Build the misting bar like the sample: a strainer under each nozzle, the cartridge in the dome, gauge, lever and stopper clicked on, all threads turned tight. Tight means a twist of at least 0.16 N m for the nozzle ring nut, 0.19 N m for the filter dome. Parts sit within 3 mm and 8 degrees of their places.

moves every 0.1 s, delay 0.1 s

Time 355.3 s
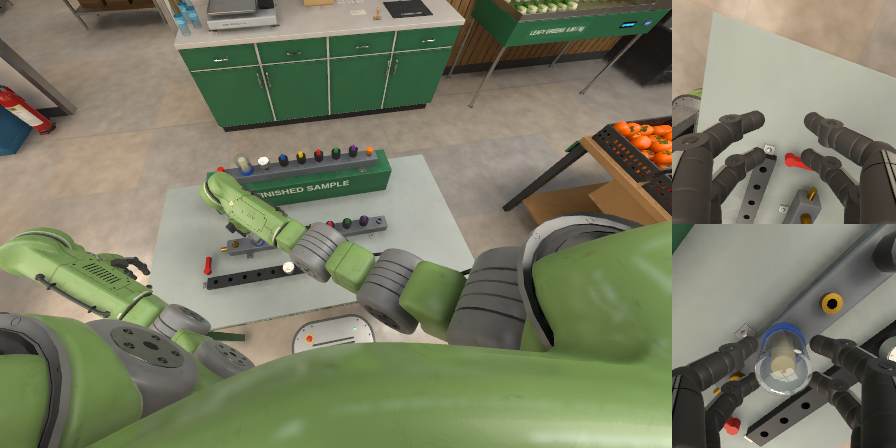C562 R426679331500600500595500468043t519471647i518530646m482529646r482471647e490610288 L354667285500600500453500588033t518524647i518475647m482476647r482524647e420625249 E490562

R501499499500446500500
R502499499500446500500
R502499499500446500500
R502499499500446500500
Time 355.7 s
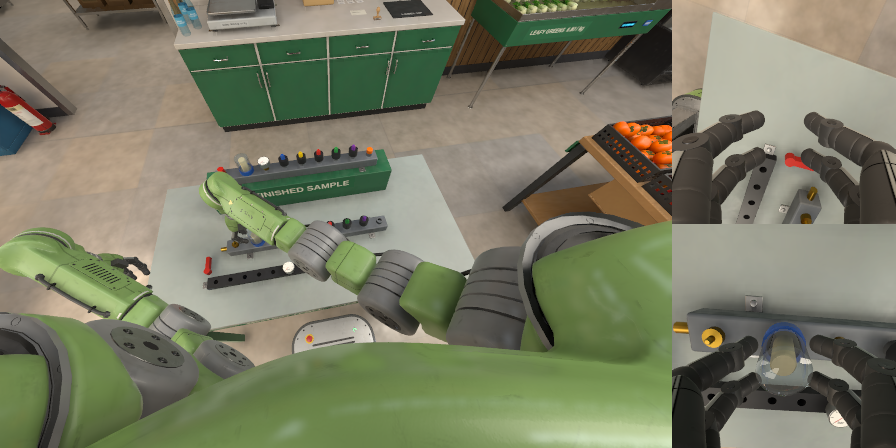C562 R426679331501600500588499548043t519471647i518530646m482529646r482471647e490609288 L354667285500600500453500588033t518524647i518475647m482476647r482524647e420625249 E490562

R501499499500446501500
R501499499500446501500t500503500i500499501m500498501r500503500
R502499499500446500500t500506500i500493501m500493501r500506500
R502499499500448500500i500489500m500490500
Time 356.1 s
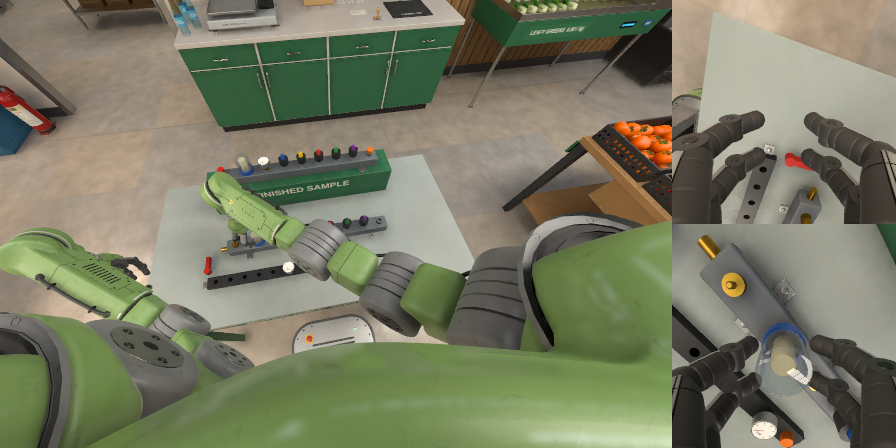C562 R425679331500600500534500594042t519472647i518530646m482529647r482472647e490607288 L354667285500600500453500588033t518524647i518475647m482476647r482524647e419625249 E490562

R501499499500466500500t500506500i500495500m500494500r500506500
Rt500505500i500494500m500498500r500506500
R501499499500503500500t500513495i500482493m500482493r500520493
R501499499500512500500t500526488i500463482m500463481r500537481
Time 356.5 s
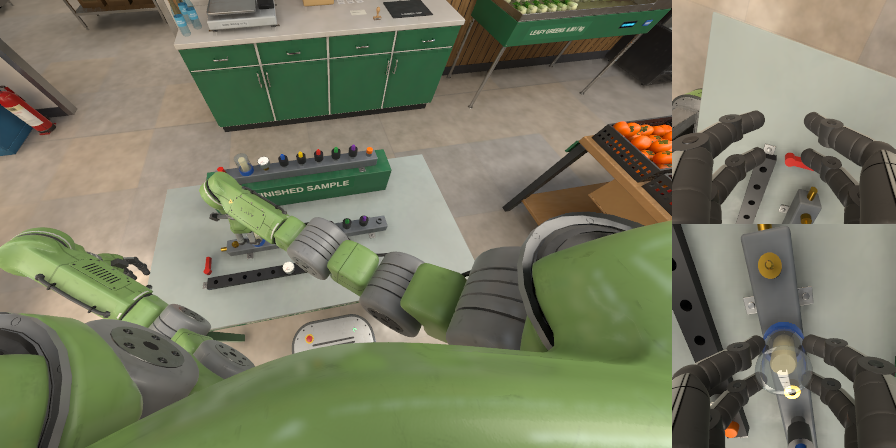C562 R426679331500600500495500600030t519477647i518523647m482523647r482477647e490606288 L354667285500600500453500588033t518524647i518475647m482476647r482524647e419625249 E490562

R501499499500530500500t500530484i500458475m500457474r500542475
R501498499500548500500t499526487i500462480m500462479r500537480
R501498499501556500500t499524489i500465482m500464482r500535482
R501498499501558500500t498523489m500465482
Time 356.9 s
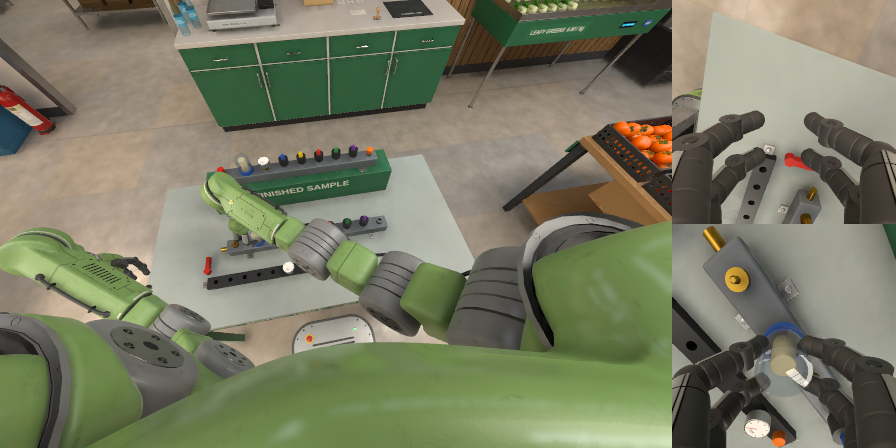C563 R426679330500600500547500588024t520480645i518521646m482520646r482479646e490607288 L354667285500600500453500588033t518524647i518475647m482476647r482524647e420625249 E490562

R501498499500558501500r500534482
R501498500500558501500
R501498499500558500500
R501498499500558500500
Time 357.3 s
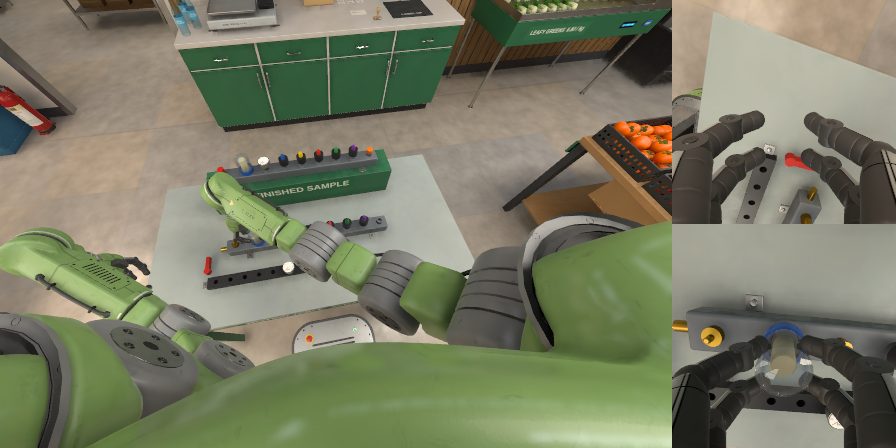C562 R426679330500600500600500510025t519480646i518521646m482521646r482479646e490610288 L354667285500600500453500588033t518524647i518475647m482476647r482524647e419625249 E490562

R501498499500558500500
R501497499500558500500
R501497499501558500500
R501498499501559500500
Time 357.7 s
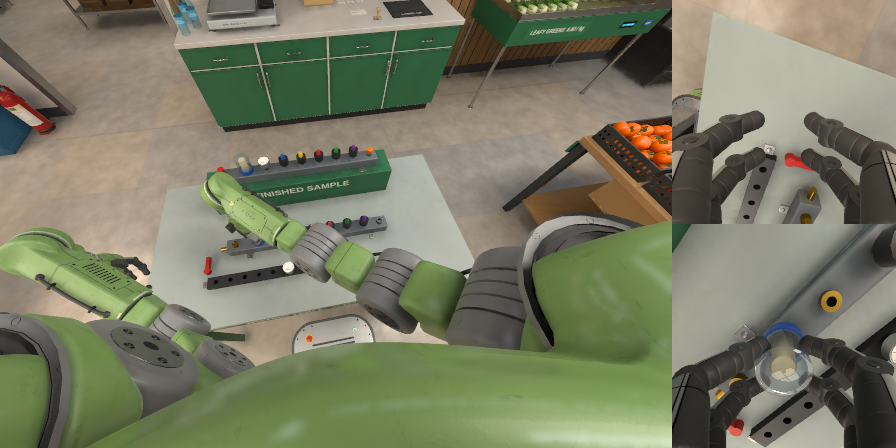C563 R426679330500600500571500429025t519480646i518521646m482521646r482479646e490612288 L354667284500600500453500588033t518524647i518475647m482476647r482524647e420625249 E490562

R501497499500559500500
R502497499500558500500
R501498499500558500500t499524489i501464482m501464482r501535482
R501497499500558500500
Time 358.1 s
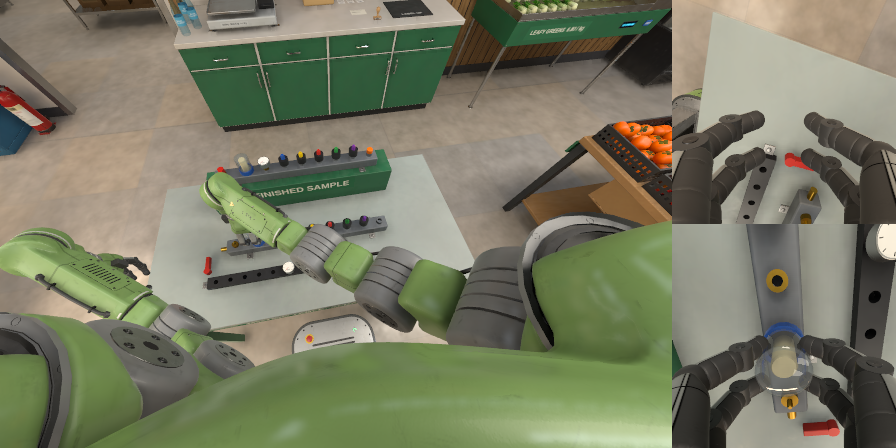C563 R426679330501600500490500400025t519480646i518521646m482521646r482479646e490613288 L354667284500600500453500588033t518524647i518475647m482476647r482524647e420625248 E490562

R502497499500558500500
R502498499500558500500
R501497499501558500500
R501497499501558500500
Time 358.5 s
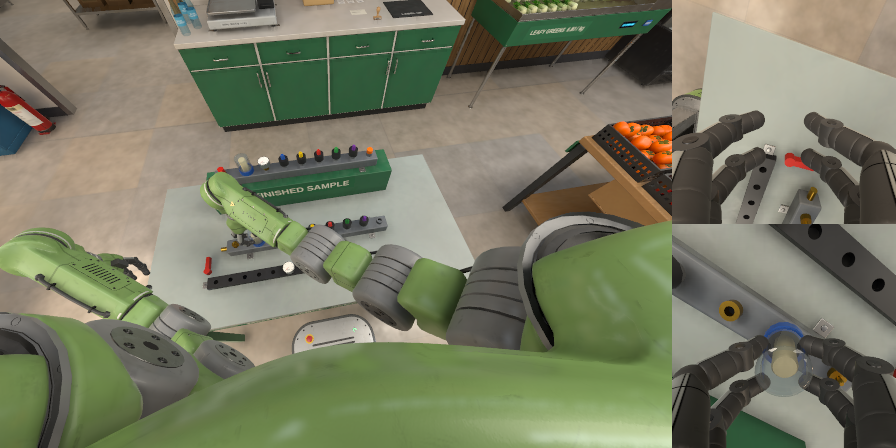C563 R426680330500600500417500444025t520480646i518521646m482520646r482479646e490614288 L354667284500600500453500588033t518524647i518475647m482476647r482524647e420625248 E490562

R502497499500558501500
R502497499500558501500i501465482m501465482r501535482
R501497499500558500500
R501497499500558500500
